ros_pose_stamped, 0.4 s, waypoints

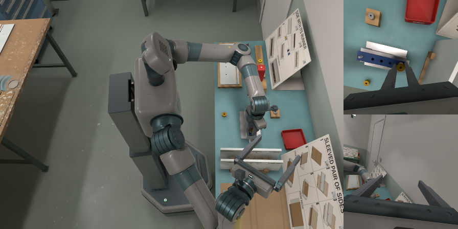R 446 -366 1416, 73 67 -12, 68 -71 17, 128. L 499 -48 928, 0 0 -100, 23 -97 0, 28. Base. Camera 172 -716 2300, -6 52 -85, 99 -8 -12
right_pose: {position: {x: 0.4461, y: -0.3656, z: 1.4162}, orientation: {x: -0.670, y: -0.331, z: -0.638, w: 0.185}}
right_gripper: {position: 0.1280}
left_pose: {position: {x: 0.4994, y: -0.0484, z: 0.9276}, orientation: {x: -0.993, y: -0.117, z: -0.001, w: 0.000}}
left_gripper: {position: 0.0281}
base: {forward: 0.0000, left: 0.0000, turn_left: 0.000}

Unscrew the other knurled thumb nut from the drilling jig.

right_pose: {position: {x: 0.4459, y: -0.3653, z: 1.4163}, orientation: {x: -0.670, y: -0.331, z: -0.638, w: 0.184}}
left_pose: {position: {x: 0.4984, y: -0.0485, z: 0.9275}, orientation: {x: -0.814, y: -0.581, z: 0.000, w: 0.001}}
left_gripper: {position: 0.0009}
base: {forward: 0.0001, left: 0.0000, turn_left: 0.000}
